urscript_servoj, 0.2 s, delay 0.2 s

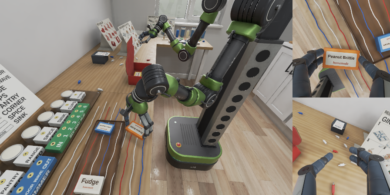R joints 38 11 123 59 -115 42, 554 -383 195, 85 3 -53, 26 -90 36, 40, tips 0 -29 146, 12 28 147, -12 28 146. L joints 36 14 112 29 -103 119, 483 477 76, -1 20 -98, 83 -54 -12, 84, tips 0 51 145, 12 -50 146, -12 -50 146. Torso joints 550. Base. Camera 436 817 506, 3 -79 -62, -100 -7 4
servoj([0.6589, 0.1876, 2.1488, 1.0223, -2.0148, 0.7345]) # right
rq_move(174) # right
set_thumb([0.000, -0.029, 0.146]) # right
set_index([0.012, 0.028, 0.147]) # right
set_middle([-0.012, 0.028, 0.146]) # right
servoj([0.6292, 0.2365, 1.9552, 0.5058, -1.7974, 2.0805]) # left
rq_move(85) # left
set_thumb([0.000, 0.051, 0.145]) # left
set_index([0.012, -0.050, 0.146]) # left
set_middle([-0.012, -0.050, 0.146]) # left
set_torso([0.550])
set_base([0.000, 0.000, 0.0000])

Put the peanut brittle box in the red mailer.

servoj([0.6579, 0.1880, 2.1474, 1.0209, -2.0143, 0.7335]) # right
rq_move(173) # right
servoj([0.3833, -0.0580, 2.3988, 0.4119, -1.8110, 2.1323]) # left
rq_move(114) # left
set_thumb([0.000, 0.033, 0.144]) # left
set_index([0.012, -0.034, 0.146]) # left
set_middle([-0.012, -0.034, 0.146]) # left
set_base([0.000, 0.000, -0.0005])
